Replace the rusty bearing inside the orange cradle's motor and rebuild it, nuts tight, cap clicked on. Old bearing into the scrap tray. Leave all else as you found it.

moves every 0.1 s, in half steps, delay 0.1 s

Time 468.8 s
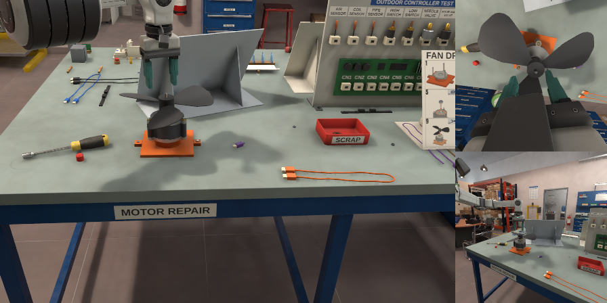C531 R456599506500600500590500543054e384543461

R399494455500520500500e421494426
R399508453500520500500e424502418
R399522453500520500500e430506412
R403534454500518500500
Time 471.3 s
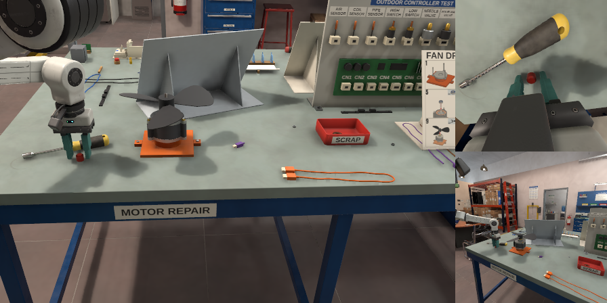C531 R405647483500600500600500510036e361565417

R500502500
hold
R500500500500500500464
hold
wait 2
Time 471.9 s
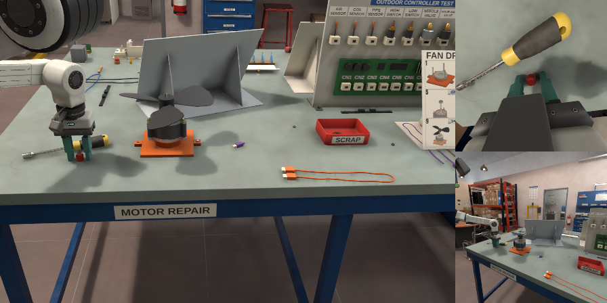C531 R405648482500600500600500510036e361565417

hold
hold
hold
hold
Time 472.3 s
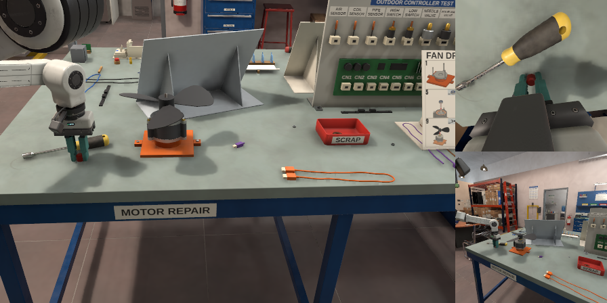C531 R405648482500600500600500510019e361565417

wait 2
R500482500
R500462500
R503436500
R508420503
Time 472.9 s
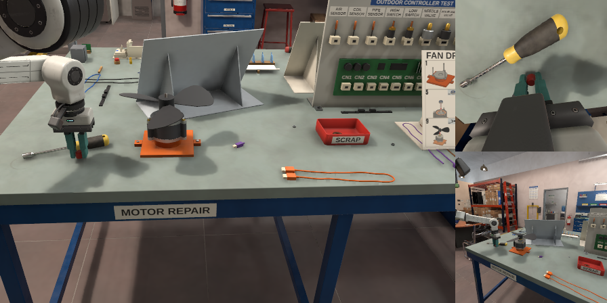C531 R405643482500600500600500510019e359561416

R517408509e488452520
R529406513e494450531
R542408518e502454542
R550412521
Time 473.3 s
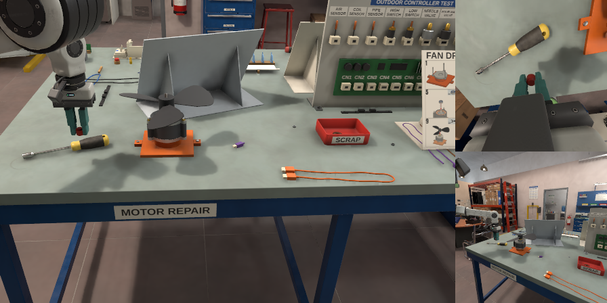C531 R408626484500600500600500510019e358554420

R560420525
R567428530
R574438534
R578446536e542472579
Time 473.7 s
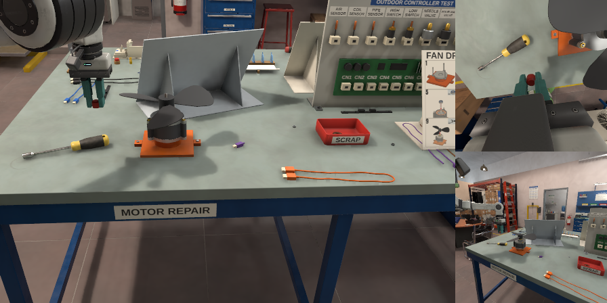C531 R421609489500600500600500510019e361547432

R585454537e551474582
R588462540e558478580
R590472542
R591484540
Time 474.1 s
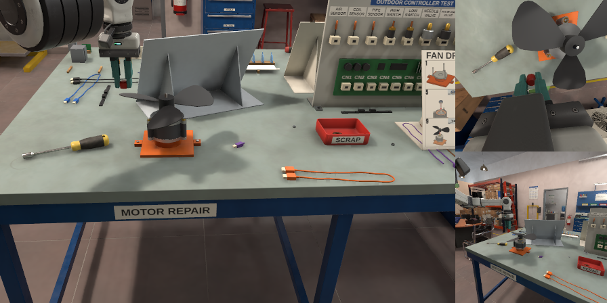C531 R438599498500600500600500510019e372541449

R588498540
R580514537
R559530527e554510539
R536540515
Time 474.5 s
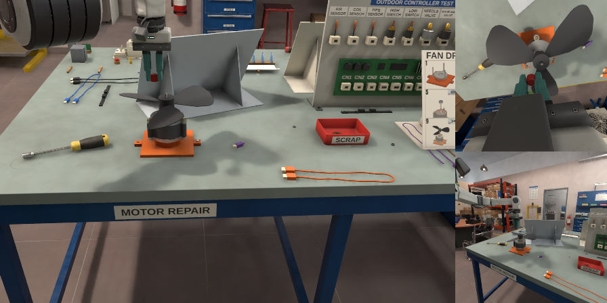C531 R458599507500600500600500510019e389542465

R517536506
R506524503
R500512500
hold
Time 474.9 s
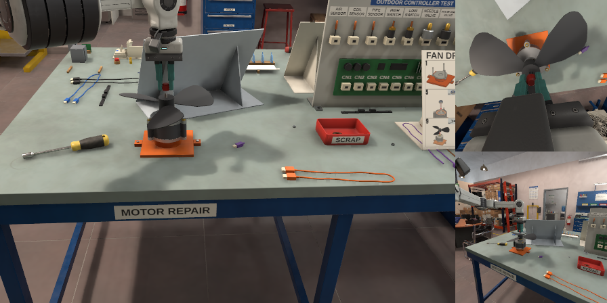C531 R462605508500600500600500510019e391545465

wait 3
R500500500
R500504500499500501500
R500508500
R500510500
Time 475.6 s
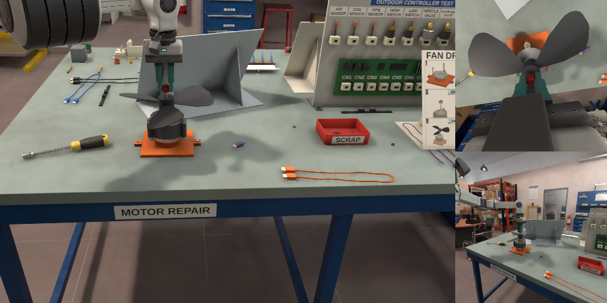C531 R462606508500600500600500510019e391546465

R500510500
R500510500
R500508500
R500508500
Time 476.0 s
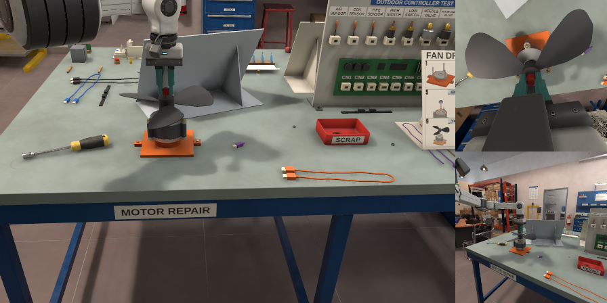C531 R462609508500600500600500510019e391547465

R500510497
R500510497
R500510500
R500512500
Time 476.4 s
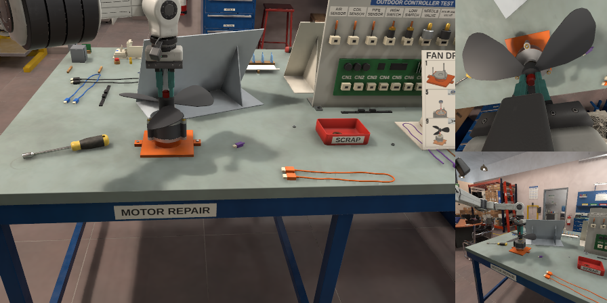C531 R462610508500600500600500510019e391548465

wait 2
R499508499
R499504499
R499500499
R499496499
hold
R500496500
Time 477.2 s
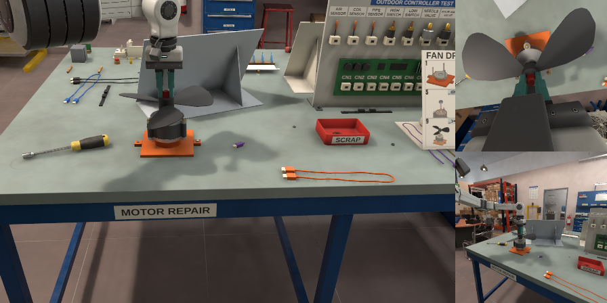C531 R462610508500600500600500510019e391548465

hold
hold
R500500500
hold
hold
hold
R500500500500500500517
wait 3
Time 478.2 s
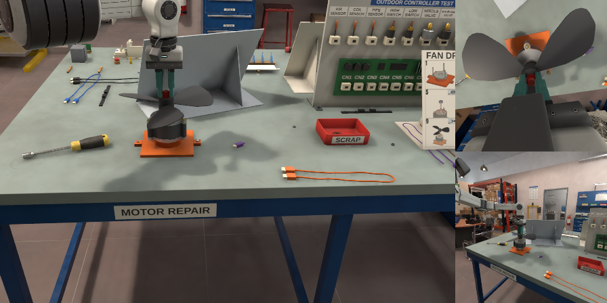C531 R462610508500600500600500510029e391548465

hold
hold
R500498497
R500482497
R500464500
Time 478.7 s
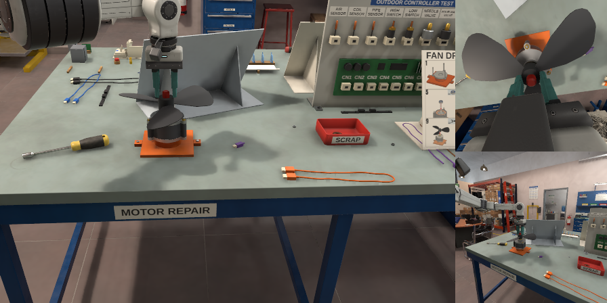C531 R462610508500600500600500510036e391548465

R502448496
R502440487501500501540
R502430473501500501540e489464500
R505424456500500500540e482460495
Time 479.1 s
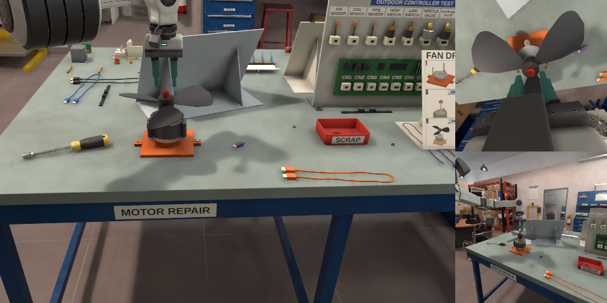C531 R462598506500600500600500510036e390542465

R505424448500500500540e485460495
R505430448500500500540e487464495
R504446458497500500540e496482498
R502462470497500500540e500496500
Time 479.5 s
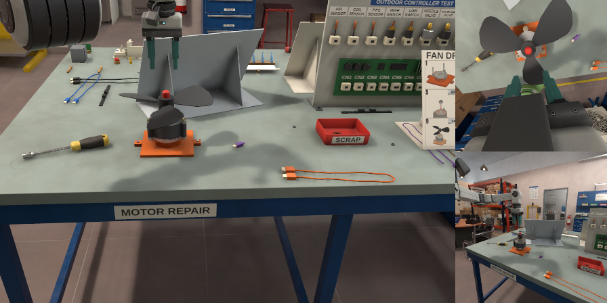C531 R463583496500600501600500510056e387535464

R502480484500500500533e500500500
R500492494500500500500
R500500500
hold
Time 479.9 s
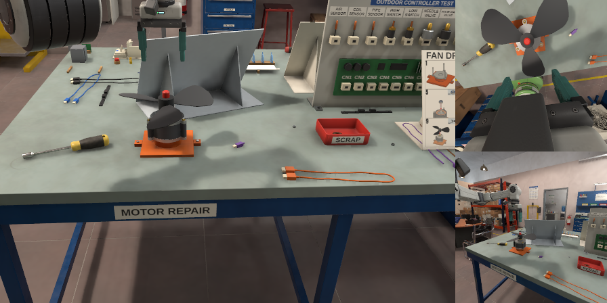C531 R463579493500600500600500510092e387535464

hold
hold
hold
hold
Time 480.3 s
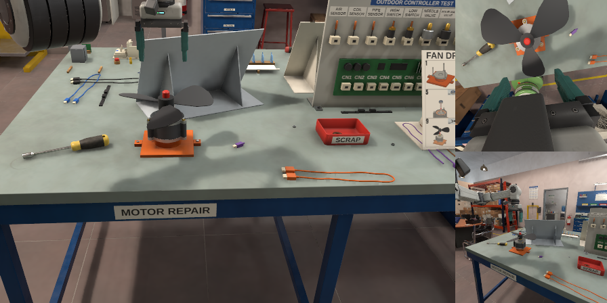C531 R463580493500600500600500510094e387535464

hold
hold
hold
hold
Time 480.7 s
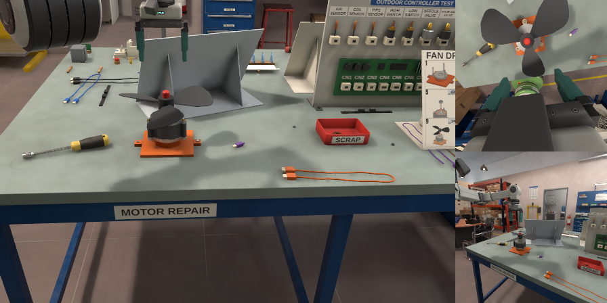C531 R463580493500600500600500510094e387535464

done
